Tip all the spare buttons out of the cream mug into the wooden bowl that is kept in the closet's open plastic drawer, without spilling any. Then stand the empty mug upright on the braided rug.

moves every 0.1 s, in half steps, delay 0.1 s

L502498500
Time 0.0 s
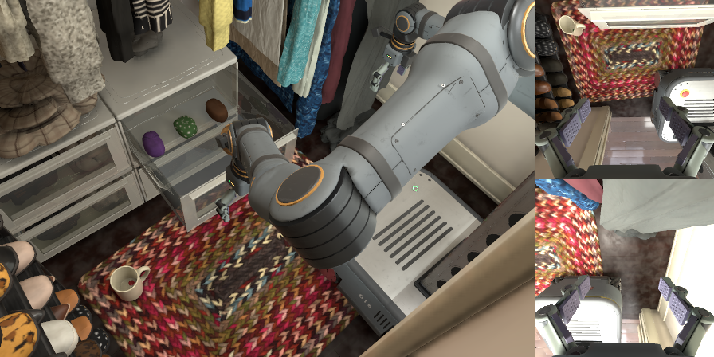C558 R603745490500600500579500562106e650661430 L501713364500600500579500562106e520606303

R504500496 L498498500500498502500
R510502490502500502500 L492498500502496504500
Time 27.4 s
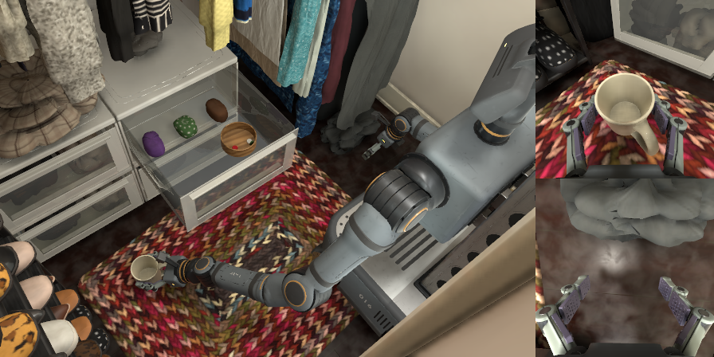C558 R616832490481597517575503566106e677759418 L428826367416551518521500598077e536749331

hold
hold
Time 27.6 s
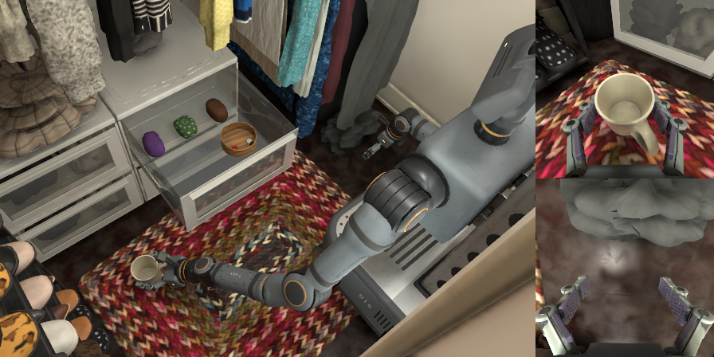C558 R616832490481597517575503566106e677759418 L428826367416551518521500598078e536749331

hold
hold
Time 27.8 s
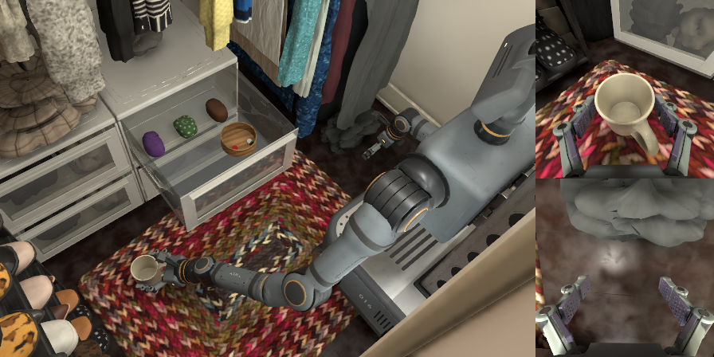C558 R616832490481597517575503566106e677759418 L428826367416551518521500598101e536749331

hold
hold
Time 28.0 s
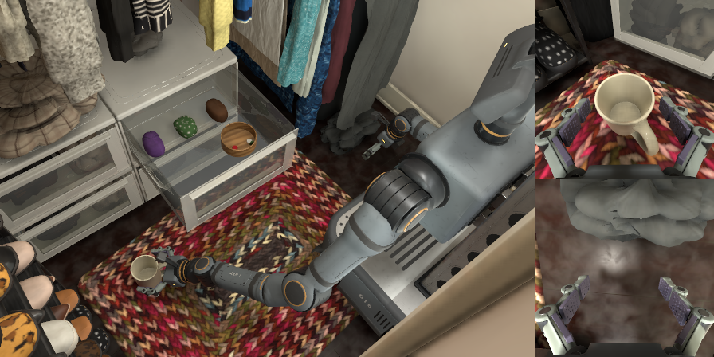C558 R616832490481597517575503566106e677759418 L428826367416551518521500598106e536749331

L504494498
L510488496
L524476493
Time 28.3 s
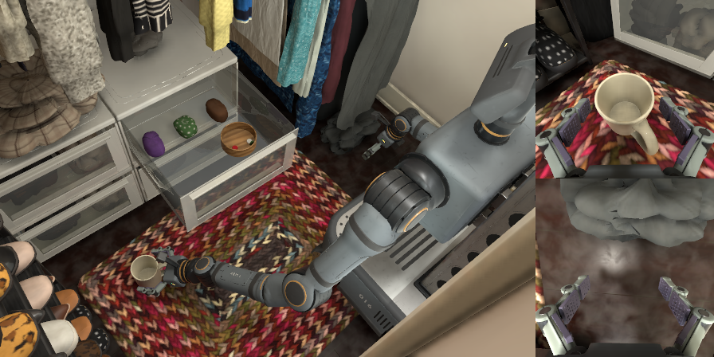C558 R616832490481597517575503566106e677759418 L429826367416551518520500598106e536749330

L542462489
L560448485
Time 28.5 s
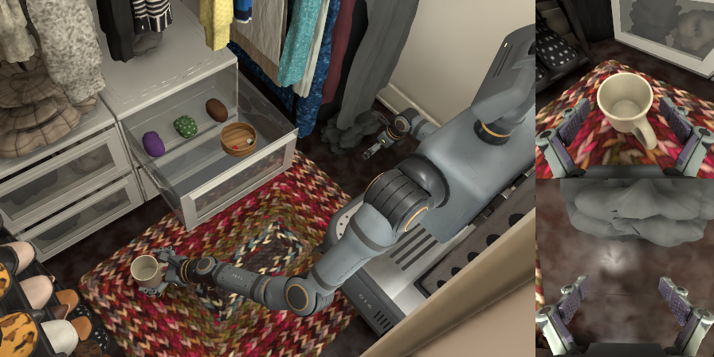C558 R616832490481597517575503566106e677759418 L431823366416551517520500598106e538747325

L574436484
L578430484
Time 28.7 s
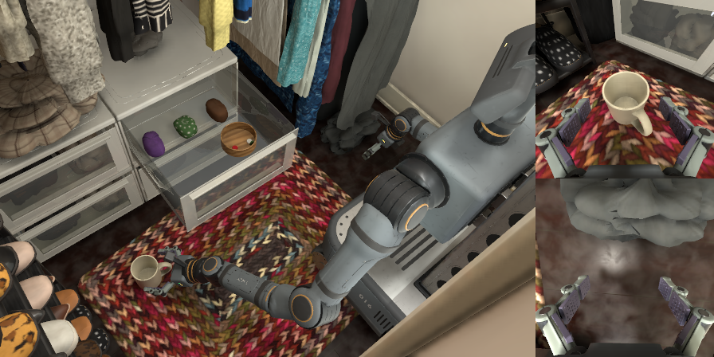C558 R616832490481597517575503566106e677759418 L437818364416551517520500598106e540744316

L576432486
L562444489
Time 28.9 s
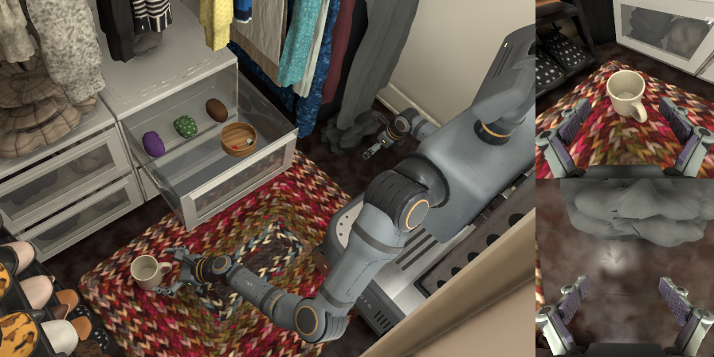C558 R616832490481597517575503566106e677759418 L442814363416551517520500598106e541741312

L544458493
L526474495
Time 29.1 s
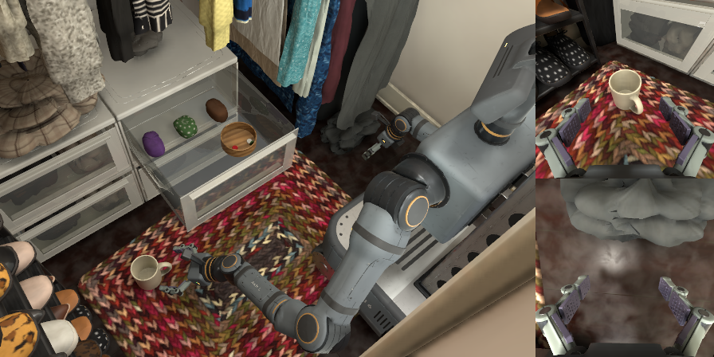C558 R616832490481597517575503566106e677759418 L449809362416551518521500598106e540732303

hold
hold
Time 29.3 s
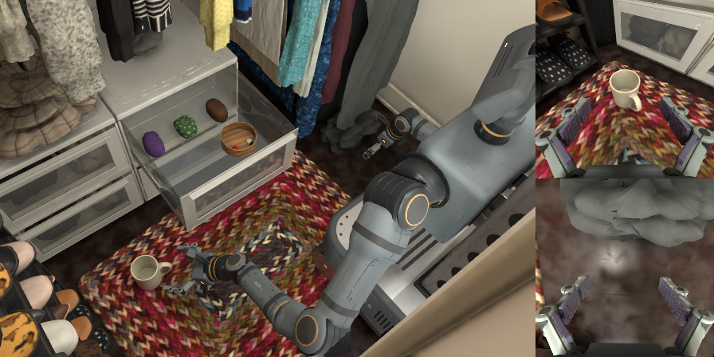C558 R616832490481597517575503566106e677759418 L450807362416551518521500598106e540730302

hold
L500498500
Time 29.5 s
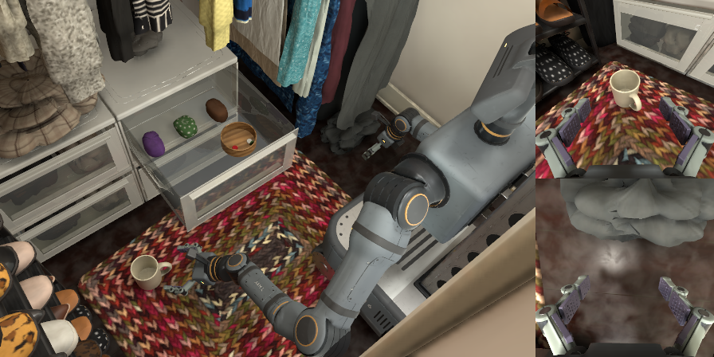C558 R616832490481597518575503566106e677759418 L450807362416551518521500598106e540730302

hold
hold
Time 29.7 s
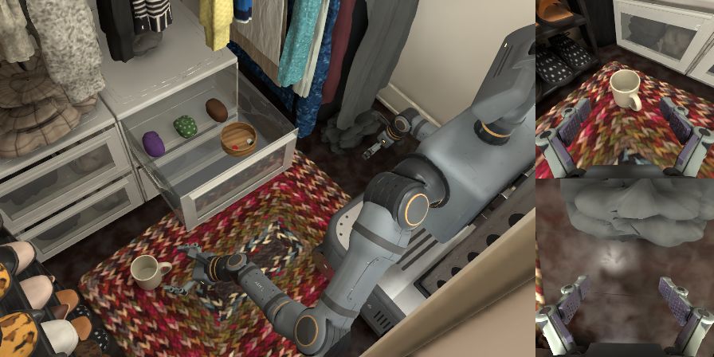C558 R616832490481597518575503566106e677759418 L450807362416551518521500598106e540730302

hold
hold
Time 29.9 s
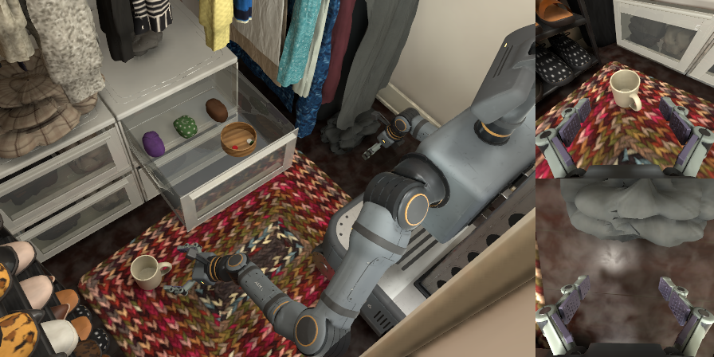C558 R616832490481597518575503566106e677759418 L450807362416551518521500598106e540730302

hold
hold
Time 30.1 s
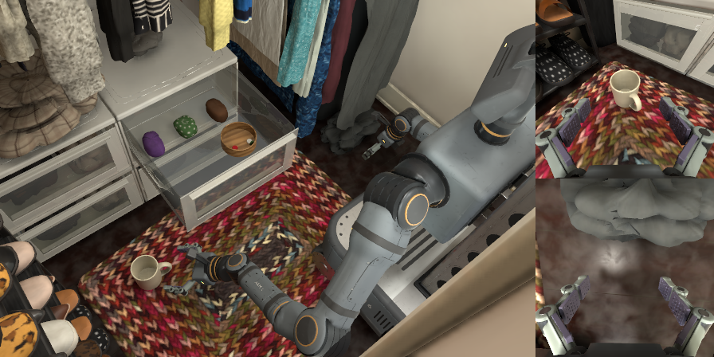C558 R616832490481597518575503566106e677759418 L450807362416551518521500598106e540730302

done
